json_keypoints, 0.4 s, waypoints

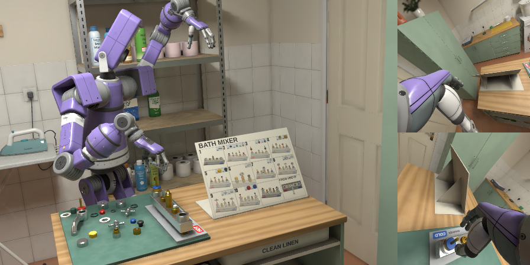R 425 -200 177, -1 -1 -100, 95 30 -1, 41, tips 15 19 124, 23 75 125, 6 74 125, -10 40 66. L 348 279 616, 0 0 -100, -100 0 0, 96, tips 15 12 123, 21 -106 124, 4 -106 125, -13 -107 122. Base. Camera 1454 -1400 704, -55 80 -24, 83 55 -7
{"right": {"points": [425.6, -199.4, 296.9, 395.9, -209.2, 177.1, 453.7, -191.1, 176.7], "thumb": [14.6, 18.9, 123.9], "index": [23.4, 74.7, 125.5], "middle": [6.0, 74.3, 125.3], "ring": [-9.9, 40.1, 66.0]}, "left": {"points": [348.5, 279.2, 736.0, 290.5, 279.1, 616.1, 406.5, 279.1, 616.0], "thumb": [15.0, 12.0, 123.1], "index": [21.1, -105.7, 124.2], "middle": [4.0, -106.2, 125.3], "ring": [-12.6, -106.9, 121.5]}, "base": [0.0, 0.0, 0.000]}

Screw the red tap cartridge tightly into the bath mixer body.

{"right": {"points": [424.5, -200.3, 297.0, 395.8, -209.0, 176.9, 453.7, -191.0, 177.1], "thumb": [14.4, 18.6, 123.9], "index": [23.3, 75.1, 125.4], "middle": [5.9, 74.1, 125.3], "ring": [-9.9, 40.1, 66.2]}, "left": {"points": [348.4, 279.1, 736.1, 290.4, 279.1, 616.1, 406.4, 279.2, 616.1]}, "base": [-42.6, -20.5, 0.002]}
